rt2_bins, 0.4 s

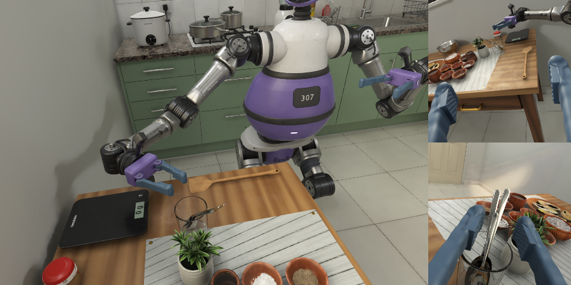R 598 -550 916, 67 74 0, 74 -67 2, 34. L 411 93 1002, 24 -97 -7, -97 -24 -5, 100. Camera 1068 -516 1321, -83 11 -55, 17 98 -6

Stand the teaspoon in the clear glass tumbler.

0 118 117 162 128 128 128 168 128 128 128 128 128 128 0
